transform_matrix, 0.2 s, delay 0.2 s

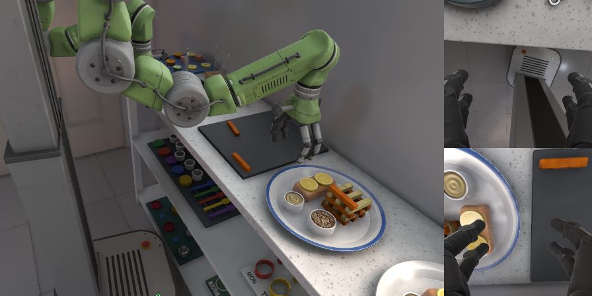R 494 -252 100, 0 0 -100, -14 99 0, 86, tips 19 -51 147, 18 51 147, -18 52 147, -18 -51 147. L 184 188 70, 0 0 -100, 22 -98 0, 126, tips 18 74 147, 18 -74 147, -18 -74 147, -18 74 147. Base. Camera 30 -806 565, 35 74 -58, 93 -37 9
right matrix: -0.989 -0.145 -0.001 0.494 -0.145 0.989 -0.004 -0.252 0.001 -0.004 -1.000 0.100; gripper: 0.086; thumb: 0.019 -0.051 0.147; index: 0.018 0.051 0.147; middle: -0.018 0.052 0.147; ring: -0.018 -0.051 0.147
left matrix: 0.975 0.220 0.002 0.184 0.220 -0.975 0.003 0.188 0.003 -0.002 -1.000 0.070; gripper: 0.126; thumb: 0.018 0.074 0.147; index: 0.018 -0.074 0.147; middle: -0.018 -0.074 0.147; ring: -0.018 0.074 0.147
base: 0.000 0.000 0.000

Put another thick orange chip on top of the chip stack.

right matrix: -0.989 -0.146 -0.004 0.435 -0.146 0.989 0.004 -0.188 0.003 0.005 -1.000 0.071
left matrix: 0.975 0.220 0.003 0.184 0.220 -0.975 0.003 0.188 0.003 -0.002 -1.000 0.070
